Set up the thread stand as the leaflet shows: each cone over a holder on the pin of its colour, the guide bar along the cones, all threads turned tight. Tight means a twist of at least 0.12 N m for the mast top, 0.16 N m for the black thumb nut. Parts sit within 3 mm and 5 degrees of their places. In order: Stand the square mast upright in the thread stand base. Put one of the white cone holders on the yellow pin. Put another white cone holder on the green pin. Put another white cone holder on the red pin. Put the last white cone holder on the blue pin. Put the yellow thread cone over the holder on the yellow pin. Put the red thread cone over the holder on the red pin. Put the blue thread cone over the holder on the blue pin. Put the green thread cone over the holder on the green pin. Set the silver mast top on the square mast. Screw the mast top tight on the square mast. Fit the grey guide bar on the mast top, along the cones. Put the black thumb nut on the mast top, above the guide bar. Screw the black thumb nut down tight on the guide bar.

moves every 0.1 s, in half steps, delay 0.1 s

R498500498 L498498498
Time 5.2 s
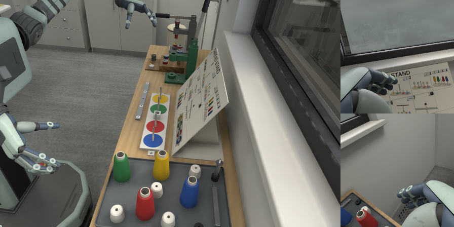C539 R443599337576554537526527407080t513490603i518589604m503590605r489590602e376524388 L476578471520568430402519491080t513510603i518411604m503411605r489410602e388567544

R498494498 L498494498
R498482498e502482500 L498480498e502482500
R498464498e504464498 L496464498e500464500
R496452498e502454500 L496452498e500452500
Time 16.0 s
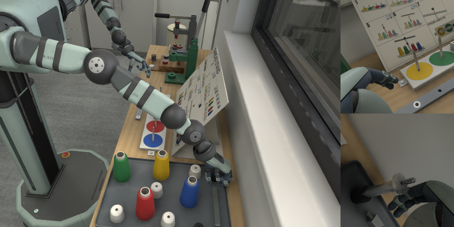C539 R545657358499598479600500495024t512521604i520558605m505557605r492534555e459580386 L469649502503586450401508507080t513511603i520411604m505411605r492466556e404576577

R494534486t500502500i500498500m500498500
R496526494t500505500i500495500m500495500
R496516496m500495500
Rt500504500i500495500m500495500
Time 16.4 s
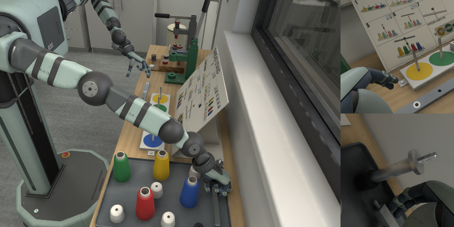C539 R545664355498598479600501495021t512522604i520556605m505556605r492534555e455592379 L469649502503586450401508507080t513511603i520411604m505411605r492466556e404576577

Rt500504500i500495500m500495500
R494500500i500495500
Rt500504500i500495500m500497500
Rt500501500i500499500
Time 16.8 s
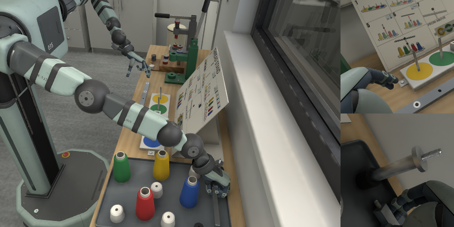C539 R545665355499598479600500495012t512526605i520551606m505551606r492534555e453596378 L469649502503586450401508507080t513511603i520411604m505411605r492466556e404576577

Rt501508498i499497499m500496498
Rt502515495i499493497m500493496r500500498
Rt502519493i498491496m499491495
Rr500500498
Rt502518493i499491497m499490496r500500498
Rr500500498
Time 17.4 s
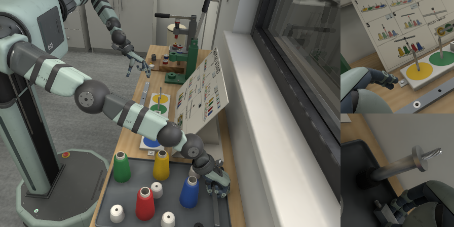C539 R545665355499598479600500495009t513528604i519549605m505549605r492534553e453596378 L469649502503586450401508507080t513511603i520411604m505411605r492466556e404576577

Rr500500498
hold
Rr500500498
R494494502e508482506
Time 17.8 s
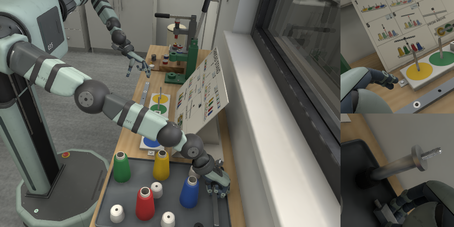C539 R545665354499598479600500495008t513528604i520549605m505549605r492534551e453596378 L469649502503586450401508507080t513511603i520411604m505411605r492466556e404576577

R494482502
R496458502r500501498
R496428502
R492410508504500498500
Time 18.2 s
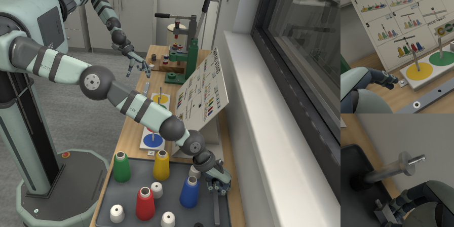C539 R545659355499598479600500495008t513528604i521549605m505549606r492535549e457587381 L469649501503586450401507507080t513511603i520411604m505411605r492466556e404576577

R486404516510500498500
R477408532516500500500t501518493r500501499
R465412553524500501500
R454420573532500501500
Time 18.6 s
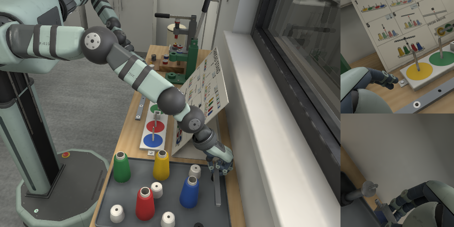C539 R542639360500599488600499495008t513528604i521549605m505549606r492536548e459565389 L469649502503586450401508507080t513511603i520411604m505411605r492466556e404576577

R448430583538500499500
R446444587546500499500
R444454587552500499500
R446462585556500497500
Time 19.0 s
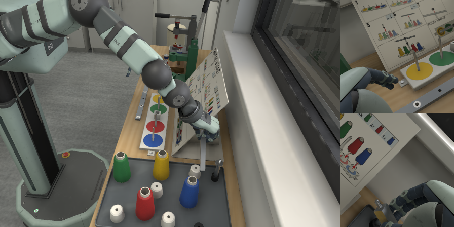C539 R531625379501598518600500494008t512528604i521549605m505549606r492536547e454544395 L469649502503586450401508507080t513511603i520411604m505411605r492466556e404576577

R446472583558500497500
R446480581560500497500
R448486583560500497500
R448492585560500497500
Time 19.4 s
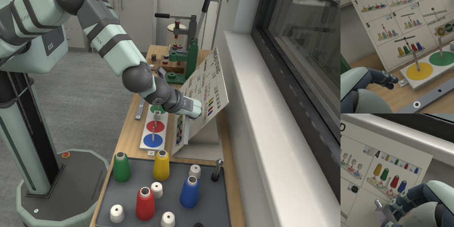C539 R520620399504582557600500494008t512528604i521549605m505549606r492536547e449536389 L469649502503586450401508507080t513511603i520411604m505411605r492466556e404576577

R444500589558498497500
R442508593554498497500
R440516597552500497500
R442522597546500499500
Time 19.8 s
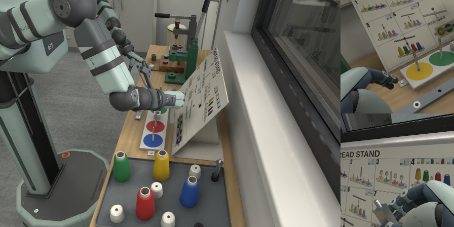C539 R509620420505551586600500495008t512528604i520549605m505549606r492536547e450540382 L469649502503586450401508507080t513511603i520411604m505411605r492466556e404576577

R442530597538500499500
R448536587528500499500e522580490
R456538571522500498500e516580484
R469534547516500498500e510572484
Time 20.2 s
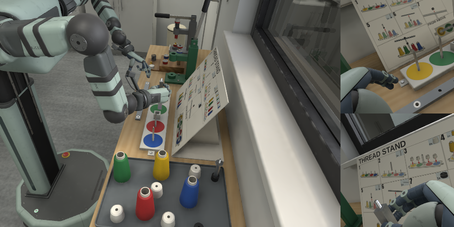C539 R498626441505528596600500495008t512528604i520549605m505549606r492536547e455555380 L469650502503586450401508507080t513511603i520411604m505411605r492466556e404576577

R483528524e504554488
R492518508504500500500
R494508502
Ri498490496
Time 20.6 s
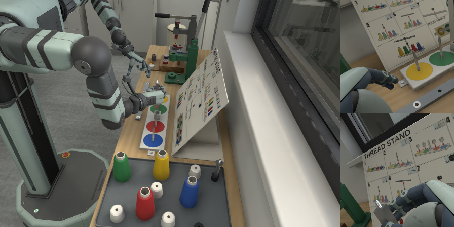C539 R494631446506522597600500494008t512528604i520549605m505549606r492536547e457567377 L469649502503586450401508507080t513511603i520411604m505411605r492466556e404576577

hold
hold
R500502490500502500500
R502504484500504498500
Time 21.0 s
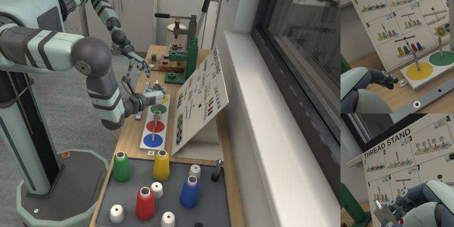C539 R494631446505522597600500494008t512528604i521549605m505549606r492536547e457567377 L469649502503586450401508507080t513511603i520411604m505411605r492466556e404576577

R504506480500504498500
R502506482500504498500e494514480
R500506488500504500500e493512474
R498506494e494512482
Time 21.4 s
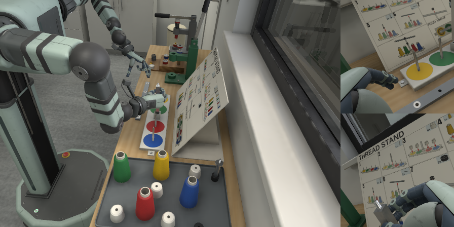C539 R495633442509522597600499491008t512528604i521549605m505549606r492536547e456569375 L469649502503586450401508507080t513511603i520411604m505411605r492466556e404576577

R498506498t503518494m500490495
R498510500
R498512500
R498510500
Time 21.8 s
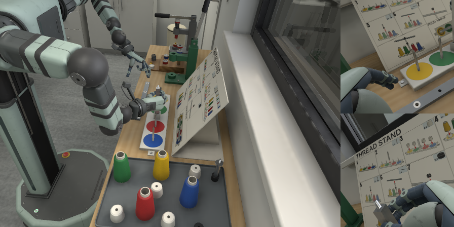C539 R496635442509522597600500491008t513527604i521549605m506549605r492536547e455571372 L469649502503586450401508507080t513511603i520411604m505411605r492466556e404575577

hold
hold
hold
R498508498t504530485i496485493m499486492
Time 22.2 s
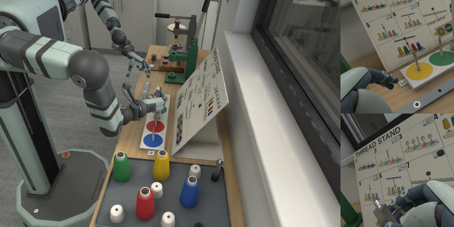C539 R496636442509522597600499491008t513527604i521549605m506549605r492536547e456573373 L469649502503586450401508507080t513511603i520411604m505411605r492466556e404575577

R498516498t507542472i495478488m498479486
R498522498t508544469i495477487m497478485
R498524498m495478486
R498526498i496476487
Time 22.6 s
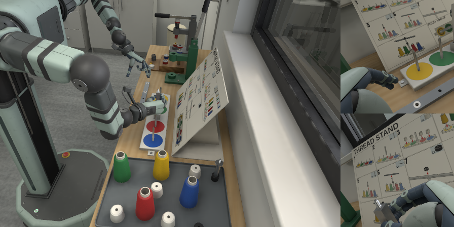C539 R496640442509522597600500491007t513529604i520548605m506549605r492536547e456576373 L469649502503586450401508507080t513511603i520411604m505411605r492466556e404575577

R498526498m498477485
R496530496
R496534496
hold
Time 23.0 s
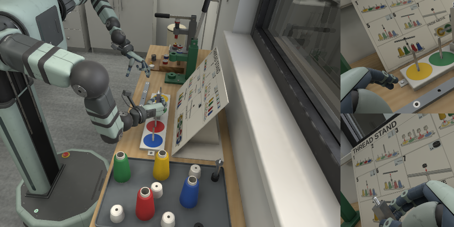C539 R496643442510520598600498491007t518529604i520549605m506549605r492536547e455580374 L469649502503586450401508507080t513511603i520411604m505411605r492466556e404575577

hold
hold
R496514498
R496506498t500535480i497481491m498482490
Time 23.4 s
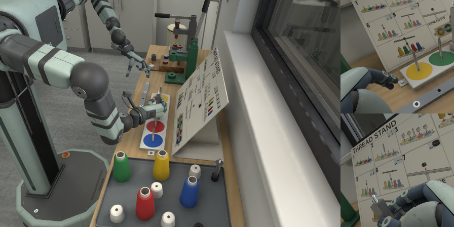C539 R496643442509520598600498491007t520529604i520549605m505549605r492536547e455582374 L469649502503586450401508507080t513511603i520411604m505411605r492466556e405575576

R496500498t500513496i499493498m499493497
R496496498t501500500i501500500m499500500
R496496498t501499500i502501500m499500500
Rm500500499
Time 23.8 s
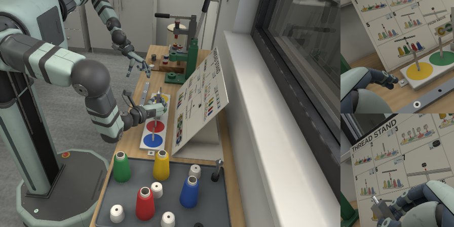C539 R496643442509522597600499491010t519527604i519550606m505550606r492536547e456579373 L470650502503586450401507507080t513511603i520411604m505411605r492466556e405575577

Rt501500499i500501499m501501499
Rt501499499i500503500m501503499
Rt499494500i500507500m500507500r500499502
Rt496491500i500509500m500509500r500498505
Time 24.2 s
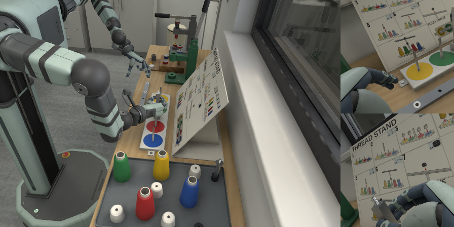C539 R496642442509522597600499491014t519525604i520552605m506552605r492536547e456579373 L469649502503586450401508507080t513511603i520411604m505411605r492466556e404575577

Rt495493500i500506500r500498506
Rt495497500m500503500r500499505
R498498496r500500504
R498496488500500502500
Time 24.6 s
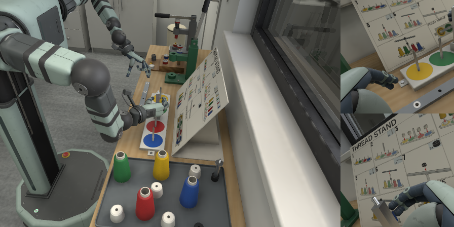C539 R496642442509522597600499491028t514518604i520559605m506560605r492534553e456579373 L469649502503586450401508507080t513511603i520411604m505411605r492466556e404575577

R499492472498502504500
R499484450496504512500
R502478428492504522500t499498500i500503500m500503500
R504472408487508532500t499494500i500506500m500506500
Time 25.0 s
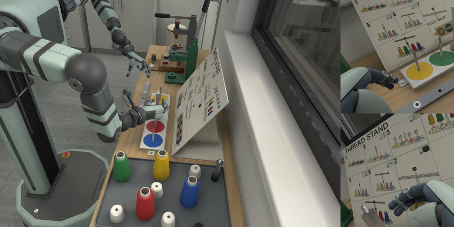C539 R496640434510525596599506489028t513519604i520559605m506560605r492534555e455574370 L469649502503586450401508507080t513511603i520411604m505411605r492466556e404575577

R506468396483514540500t499491500i500509500m500509500
R502470394479518544500t500491500i500509500m500509500
R500474398475524545500e462380515
R496478406473530545500e465390537
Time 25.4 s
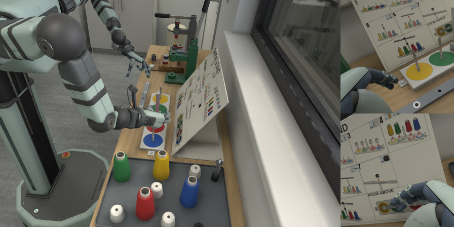C539 R497635412511540591591532475046t513510604i520569605m506569605r492534555e448551364 L469649502503586450401508507080t513511603i520411604m505411605r492466556e404575577

R492480414469532541500
R488486420467536537500
R484492422465538531500
R478496425463540525500
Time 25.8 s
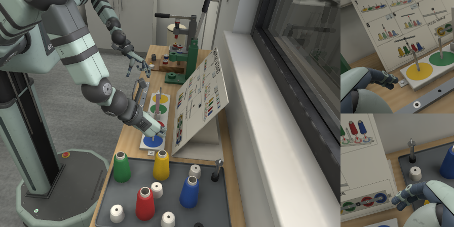C539 R496631393518563575568547444050t513508604i520571605m506571605r492534555e440529373 L469649502503586450401508507080t513511603i520411604m505411605r492466556e404576577

R474500425462542519500
R470504425458542511500
R464510423456542505500
R454518419454540499500
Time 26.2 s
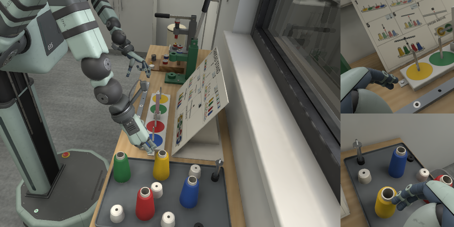C539 R490632375529584546541533415050t513508604i520571605m506571605r492534555e438521389 L469649502503586450401508507080t513511603i520411604m505411605r492466556e404576577

R446526415454536491500
R440532411456528485500
R436538411462522483500e557586525
R434544415470514483500e560600493
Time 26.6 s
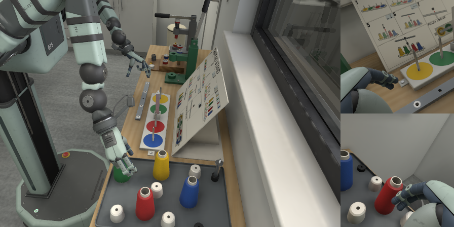C539 R479637356543590509519500402050t513508604i520571605m506571605r492534555e445529403 L469649502503586450401508507080t513511603i520411604m505411605r492466556e404576577

R436548419474510485500e556618479
R447548431482506490500e544616481
R461544445488502492500
R479534466492502492500
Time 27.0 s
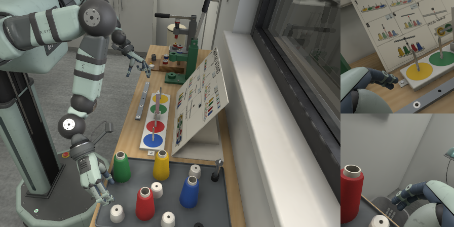C539 R467647339551586491513483402050t513508604i520571605m506571605r492534555e457552400 L469649502503586450401508507080t513511603i520411604m505411605r492466556e404575577

R492526482
R500512492498502498500
hold
hold
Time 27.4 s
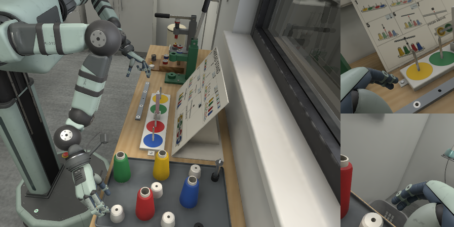C539 R466652336553584488512479403050t513508604i520571605m506571605r492534555e459564397 L469649502503586450401508507080t513511603i520411604m505411605r492466556e404575577

R504512496
R512526494
R518538492
R522544492t500503500i500498500m500498500
